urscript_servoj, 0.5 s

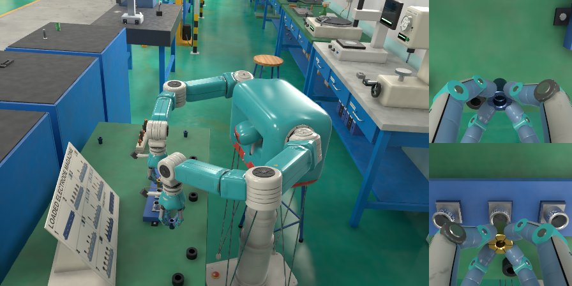R joints 89 17 -75 71 -90 86 44, 475 20 100, -1 2 -100, -89 -45 1, 15, tips 0 -14 121, 14 0 121, 0 15 122, -15 0 121. L joints 83 61 -82 100 -85 79 -9, 477 256 109, 1 -1 -100, 45 -90 1, 15, tips 0 13 122, 14 0 122, 0 -15 121, -14 0 122. Torso joints 457. Base. Camera 672 1128 936, -30 -81 -51, -95 31 7
servoj([1.5563, 0.2906, -1.3166, 1.2363, -1.5736, 1.5047, 0.7755]) # right
rq_move(224) # right
set_thumb([0.000, -0.014, 0.121]) # right
set_index([0.014, 0.000, 0.121]) # right
set_middle([0.000, 0.015, 0.122]) # right
set_ring([-0.015, 0.000, 0.121]) # right
servoj([1.4562, 1.0729, -1.4265, 1.7461, -1.4888, 1.3807, -0.1490]) # left
rq_move(224) # left
set_thumb([0.000, 0.013, 0.122]) # left
set_index([0.014, 0.000, 0.122]) # left
set_middle([0.000, -0.015, 0.121]) # left
set_ring([-0.014, 0.000, 0.122]) # left
set_torso([0.457])
set_base([0.000, 0.000, 0.0000])

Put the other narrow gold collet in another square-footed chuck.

servoj([1.5423, 0.2797, -1.3277, 1.2259, -1.5853, 1.4888, 0.7722]) # right
rq_move(254) # right
set_thumb([0.000, 0.013, 0.100]) # right
set_index([-0.023, 0.000, 0.087]) # right
set_middle([0.000, -0.023, 0.088]) # right
set_ring([0.022, 0.000, 0.089]) # right
rq_move(253) # left
set_thumb([0.000, -0.013, 0.101]) # left
set_index([-0.023, 0.000, 0.089]) # left
set_middle([0.000, 0.022, 0.090]) # left
set_ring([0.023, 0.000, 0.090]) # left
set_base([0.000, 0.000, -0.0004])
